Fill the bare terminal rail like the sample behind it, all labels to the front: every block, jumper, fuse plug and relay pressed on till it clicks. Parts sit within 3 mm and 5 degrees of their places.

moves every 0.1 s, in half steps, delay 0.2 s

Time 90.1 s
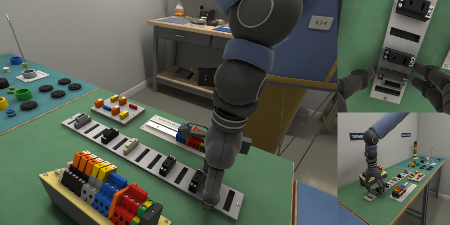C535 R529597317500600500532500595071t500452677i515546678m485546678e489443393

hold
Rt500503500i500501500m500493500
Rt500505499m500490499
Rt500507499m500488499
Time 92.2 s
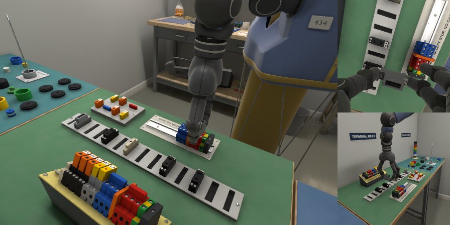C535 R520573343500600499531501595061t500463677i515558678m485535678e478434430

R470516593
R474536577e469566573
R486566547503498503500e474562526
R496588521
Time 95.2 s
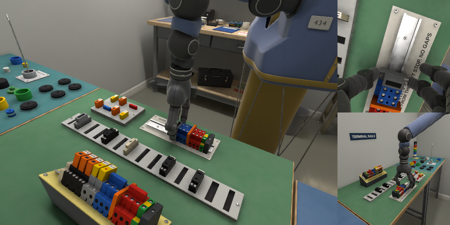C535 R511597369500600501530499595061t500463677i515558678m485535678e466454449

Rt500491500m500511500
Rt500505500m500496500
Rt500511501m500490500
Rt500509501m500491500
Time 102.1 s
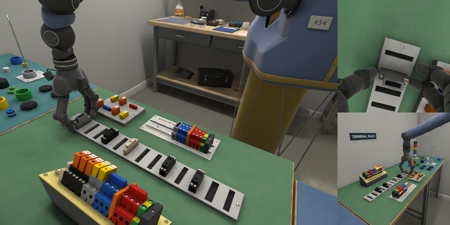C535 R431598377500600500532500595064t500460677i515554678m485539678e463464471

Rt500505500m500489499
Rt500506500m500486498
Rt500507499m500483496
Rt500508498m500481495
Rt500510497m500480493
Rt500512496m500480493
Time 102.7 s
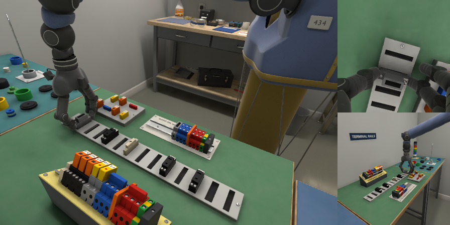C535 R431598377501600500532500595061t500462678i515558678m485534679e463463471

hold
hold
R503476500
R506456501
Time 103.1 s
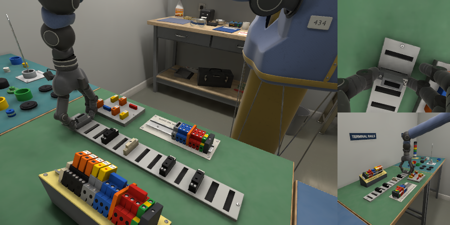C535 R431598377500600500532500595061t500462677i515558678m485533678e463464471

R527438499
R552436497
R579456496500498500500
R599482495
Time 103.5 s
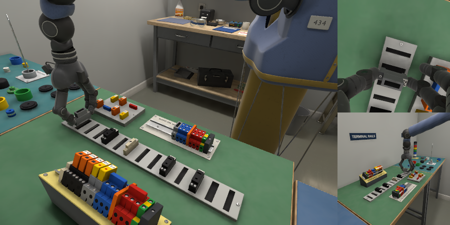C535 R433591377500600500532500595061t500462676i515558678m485533678e464460473

R607496493
R607498493
R609498492
R609496492
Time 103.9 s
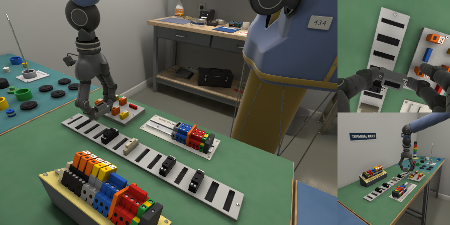C535 R452585375500600500532500595061t500462676i515558678m485533678e466456476

R607496493502498499500
R609498492
R609500492
R607506493499498498500
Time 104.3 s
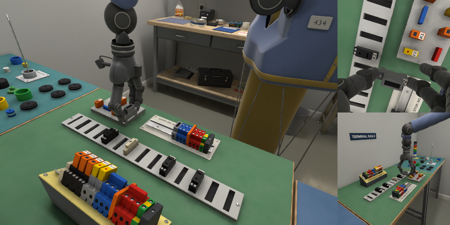C535 R475585374500600500531500595061t500462676i515558678m485533678e466456473

R602514493
R592524493
R566534496
R536536497
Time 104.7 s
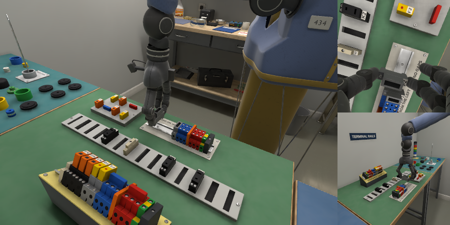C535 R497587373499600500530500595061t500462676i515558678m485533678e466453464

R513522500
R503506500
hold
hold
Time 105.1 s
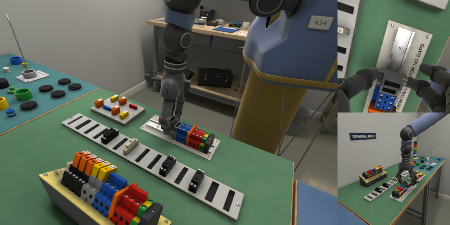C535 R506594372499600501530500595061t500462676i515558678m485533678e466453456

hold
hold
R507500499
R510502500498502501500
R509502498
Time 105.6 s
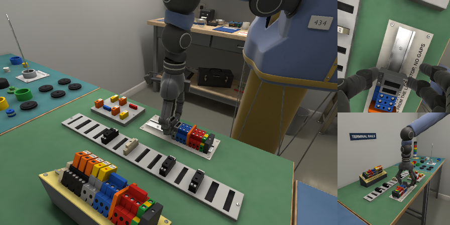C535 R506594372500600500530500595061t500462676i515558678m485533678e466454456

R506502498
R504504499
R506504501
R504504502
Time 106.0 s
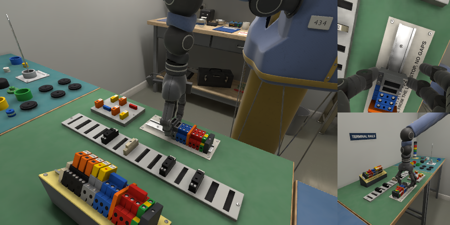C535 R508595371499600500531501595061t500462676i515558678m485533678e466453454

R503502500
Rt500504500m500499501
Rt500506500
Rt500508500m500497501
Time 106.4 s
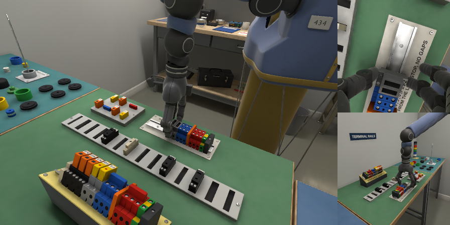C535 R508597371499600500531501595061t500462676i515558678m485533678e466454453

Rt500509500m500494500
Rt500496501i500489500m500506501
Rt500488500i500487500m500513500
Rt500480498i500488500m500519498
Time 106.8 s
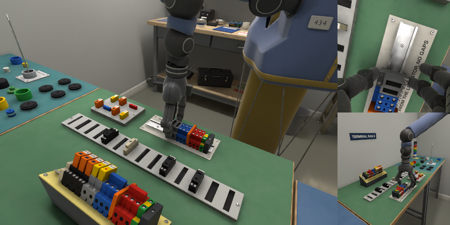C535 R508597371499600499531501595061t500463677i515558678m485536679e466454453

Rt500485498m500510499
Rt500498499m500500499
Rt500506500m500494500
Rt500508501
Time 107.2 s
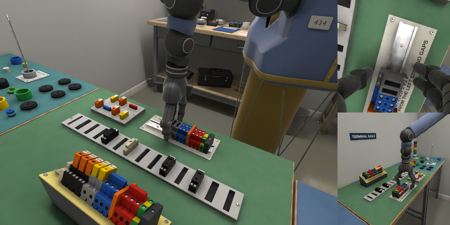C535 R508597371500600499531501595079t500447677i515546678m485551679e466454453

Rt500505500m500496500
hold
hold
hold
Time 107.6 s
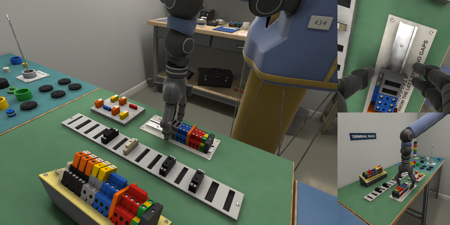C535 R508597371500600499531501595069t500454677i515545678m485545679e466454453

R501480502
R501462502502502499500
R499450496
R494452487500502497500
R486466470
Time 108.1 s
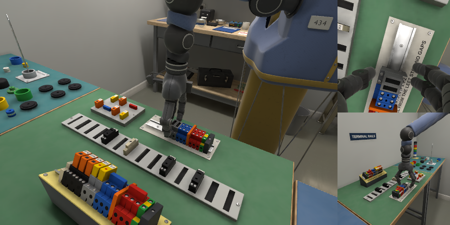C535 R508593371500600500531500595068t500454677i515545678m485544679e466452455

R479484458
R480500459
R485506468
R493510485498500501500
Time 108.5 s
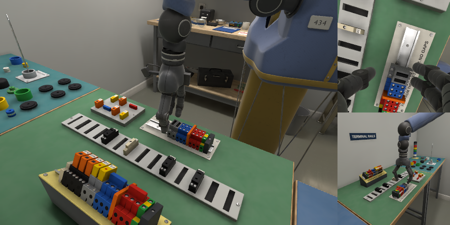C535 R505587365501600500532500595068t500454677i515545678m485544679e468448453

R500512497
R501516502
R501522502
R501524502m500500501
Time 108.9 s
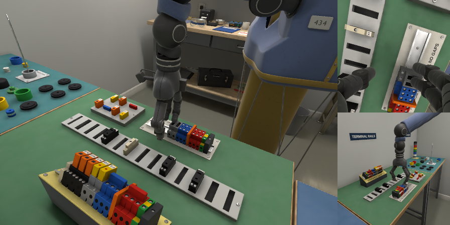C535 R503588361501600501532499595068t500454677i515545678m485544678e469447449

R503526500
hold
Rm500499504
R503522503
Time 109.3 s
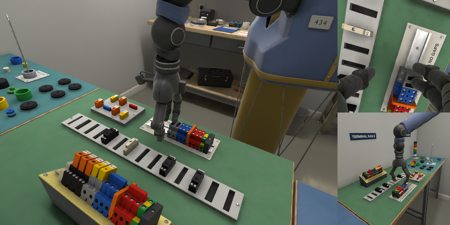C535 R503589361502600503532497595068t500454676i515545678m485545675e469447446

Rm500498505
R503516503t500498500i500501500m500500506
R502488499e491516530
R501458492m500501505
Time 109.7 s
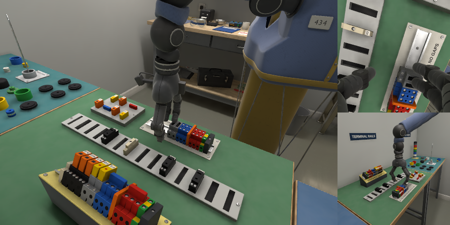C535 R503590361503600504532496595068t500454676i515545678m485546675e469447445

R504448466
R505454439m500500498
R506476418
R502494413m500500497
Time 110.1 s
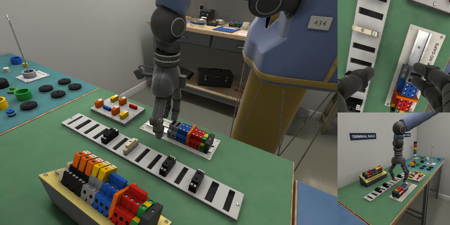C535 R502583357502600501532499595071t500453676i515546678m485547681e470444447

R501510418
R501520430
R502528455
R502530480
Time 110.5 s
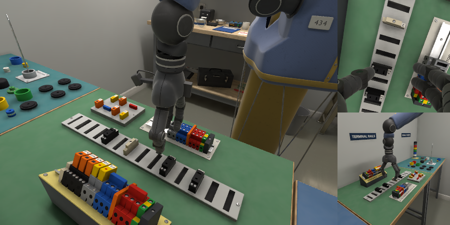C535 R503582340501600501532499595071t500453676i515546678m485546678e476438429

R502518496
hold
hold
hold
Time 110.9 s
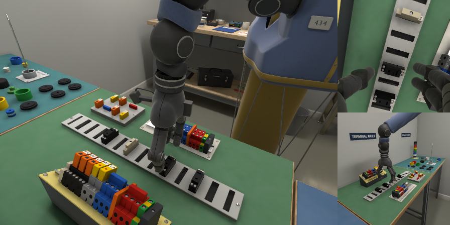C535 R502588333501600500532499595071t500453676i515546678m485546678e478440421

R503518500
R503540500
R501546502e489534480
R501536502e490530488
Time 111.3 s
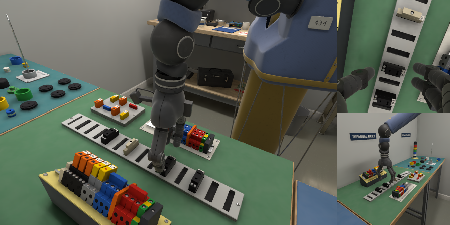C535 R503589333501600500532500595071t500453676i515546678m485546678e478441421

R503520503
hold
hold
hold
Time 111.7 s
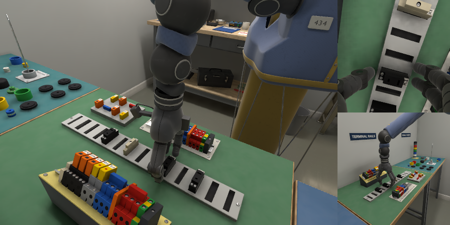C535 R502597333501600500532500595071t500453676i515546678m485546678e476446417

Rt500511500i500513500m500488500
Rm500486500
Rt500510500m500488500
hold
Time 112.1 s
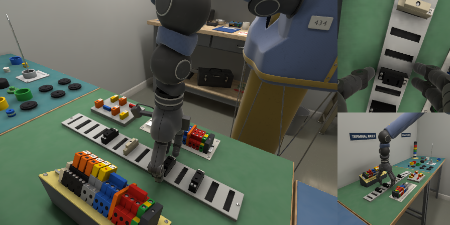C535 R503597333501600500532500595069t500454677i515548678m485545678e476446418

Rt500504500m500494500
Rt500506500m500491499
Rt500508499m500488498
Rt500509499m500486498
Rt500511498m500485497
Rt500512497m500483496
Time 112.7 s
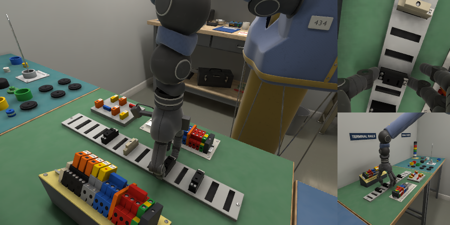C535 R502597333501600500532500595061t500463677i515558678m485535679e476446418

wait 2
R504476502
R503452503
R503424507
R504406517
R503404536501498502500
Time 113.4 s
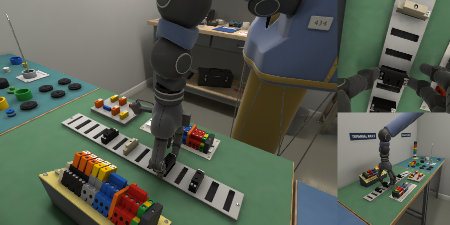C535 R503593333501600500532500595061t500463677i515558678m485535679e477443420

R501414558
R502444583e481502595
R503472600
R501492604
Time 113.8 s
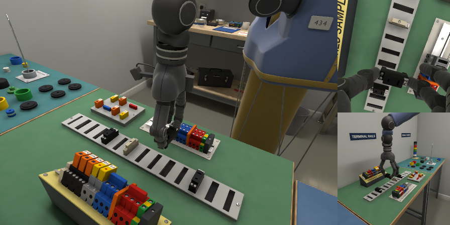C535 R503574341500600499532500595061t500463677i515558678m485535679e477435434

R502498601
R504516592
R505540583503498500500
R503568559
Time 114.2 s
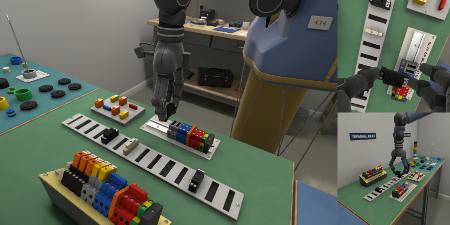C535 R502571361500600499531501595061t500463677i515558678m485535679e471442457

R502588532
R503584513
R504566505
R504536502
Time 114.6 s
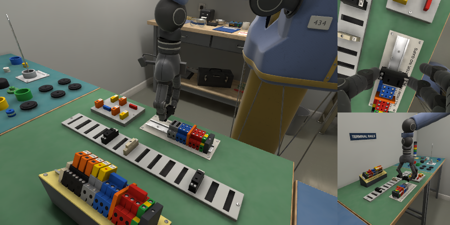C535 R503585374501600500530500595061t500463677i515558678m485535679e466454465

hold
hold
hold
hold
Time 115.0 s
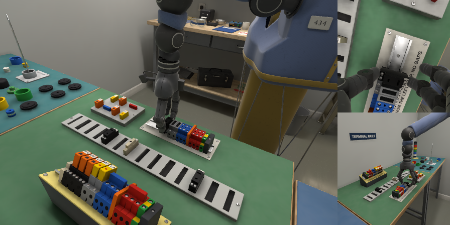C535 R503595374500600501531499595061t500463677i515558678m485535679e465457461

hold
hold
hold
hold
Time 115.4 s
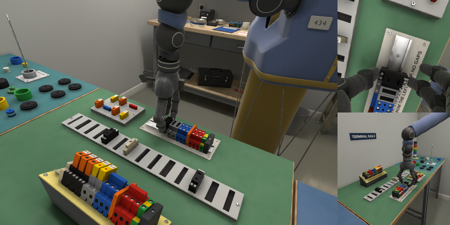C535 R503594374500600500531499595061t500463677i515558678m485535679e465457462

R506498498
R509500495501500502500
R509502495
R507504497
R504504499
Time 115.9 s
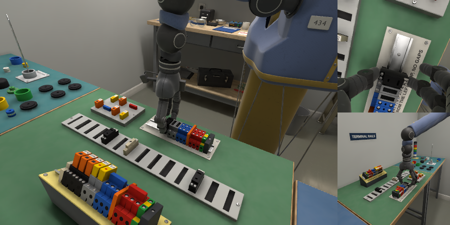C535 R504595374500600501531499595061t500463677i515558678m485535679e465456460

R503504500
R503502500
R503502500
hold
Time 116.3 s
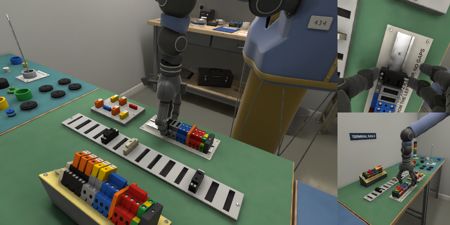C535 R504596373500600501531499595061t500464677i515558678m485535679e465456457

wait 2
Rt500491500i500488500m500509500
Rt500484500i500486500m500517500
Rt500478499m500523499
Rt500490499m500512499
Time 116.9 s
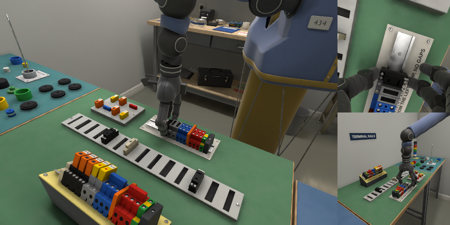C535 R504597373500600501531499595061t500463677i515557678m485536679e465456457

Rt500502500m500499499
Rt500508500m500491500
Rt500507500m500492500
hold
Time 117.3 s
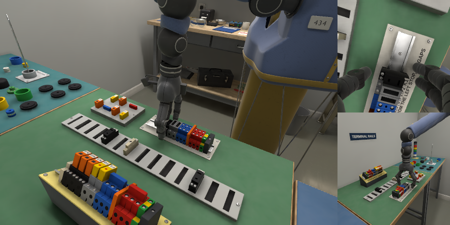C535 R504597373500600501531499595079t500447676i515545678m485553678e465456457

hold
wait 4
R503496503
hold
hold
